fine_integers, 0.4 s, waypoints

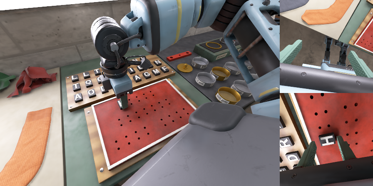R 453 -151 861, 0 0 -100, -98 18 0, 50. L 378 210 1134, 0 0 -100, 0 -100 0, 110. Base. Head -38 48. Camera 216 -48 1170, 53 -41 -74, -61 -79 0
45330,-15059,86056,20091,-24148,86,4978,37767,20983,113399,31390,-2,0,11000,0,0,0,-6618,8383

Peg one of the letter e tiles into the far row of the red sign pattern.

60392,-19055,86449,19988,-24238,73,4978,37780,20979,113392,31392,-3,-2,11000,-20,-7,-3,-6610,8381
